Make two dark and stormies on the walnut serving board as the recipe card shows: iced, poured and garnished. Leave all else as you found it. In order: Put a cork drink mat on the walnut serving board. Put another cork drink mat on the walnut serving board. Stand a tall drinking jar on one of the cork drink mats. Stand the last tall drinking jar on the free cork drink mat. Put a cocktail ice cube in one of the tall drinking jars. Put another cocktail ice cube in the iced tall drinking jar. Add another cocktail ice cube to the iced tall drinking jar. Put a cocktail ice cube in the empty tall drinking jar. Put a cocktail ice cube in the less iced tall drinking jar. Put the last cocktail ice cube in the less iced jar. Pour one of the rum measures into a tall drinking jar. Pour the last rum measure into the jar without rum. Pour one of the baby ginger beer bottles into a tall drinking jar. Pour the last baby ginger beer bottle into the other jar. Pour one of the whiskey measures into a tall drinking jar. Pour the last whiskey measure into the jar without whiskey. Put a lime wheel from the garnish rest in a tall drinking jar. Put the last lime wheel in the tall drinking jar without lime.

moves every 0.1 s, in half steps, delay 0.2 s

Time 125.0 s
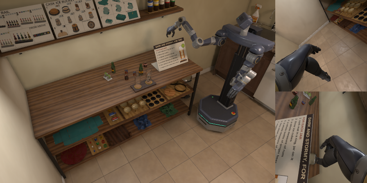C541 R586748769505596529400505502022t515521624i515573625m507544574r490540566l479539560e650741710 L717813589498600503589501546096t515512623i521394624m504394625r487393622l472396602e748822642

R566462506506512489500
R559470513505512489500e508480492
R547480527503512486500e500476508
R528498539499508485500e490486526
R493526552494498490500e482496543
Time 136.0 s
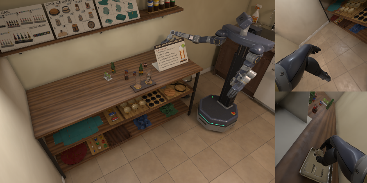C541 R574809801496600498409496460015t515526624i515569625m507544564r490541557l479540552e672774794 L717813590498600503589501546096t515512623i521394624m504394625r487393622l472396602e748822642

R495396474500508500500r499501499l500501499e490448506
R495400468500510500500e487450501
R493402459500510500500
R492406453500510500500
R491408447500510500500
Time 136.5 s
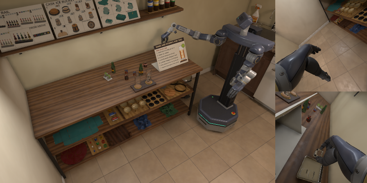C541 R573783795496600499406496466015t515526624i516568625m507545563r490542556l478541551e670761796 L717813590498600503589501546096t515512623i521394624m504394625r487393622l472396602e748822642

R490412443500512500500
R489418436500512500500
R489426428500512500500
R487436419500510500500e477456466
R486446413500508502500e473460463
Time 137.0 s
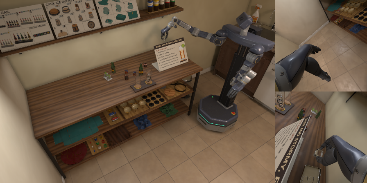C541 R569759780496600499403496476015t515526624i516568625m507545563r489542556l478541551e664749791 L717813590498600503589501546096t515512623i521394624m504394625r487393622l472396602e748822642

R486458407500508502500
R485472400500506500500e465486445
R483486400e464498439
R481498400e462508432
R479510401
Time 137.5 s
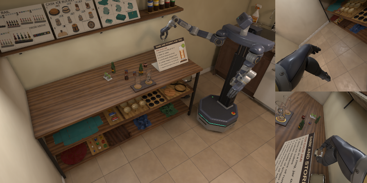C541 R564748755496600499401496483015t515526624i516568625m507545563r489542556l478541551e656740780 L717813590498600503589501546096t515512623i521394624m504394625r487393622l472396602e748822642

R479520401
R479528407
R480534416
R482532433500498502500t502512497r500501500
R487526454
